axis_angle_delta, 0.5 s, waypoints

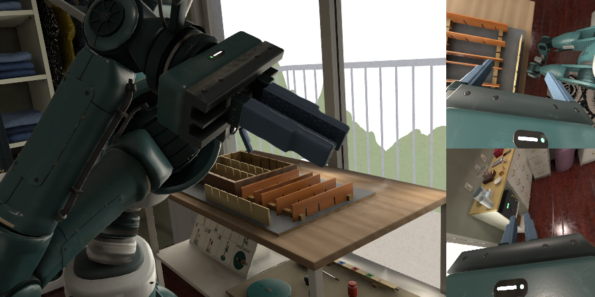R 124 -575 404, 59 -65 -48, -81 -53 -26, 15. L 299 277 190, 13 -55 -83, -97 -24 1, 110. Base. Camera -31 -857 479, 25 94 -23, 95 -28 -11

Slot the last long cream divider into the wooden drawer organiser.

right position: 0.0 0.0 0.0
left position: -0.9 1.5 -0.1; rotation: 0.11 -0.11 0.99 3.0
base: 0.0 0.0 0.0
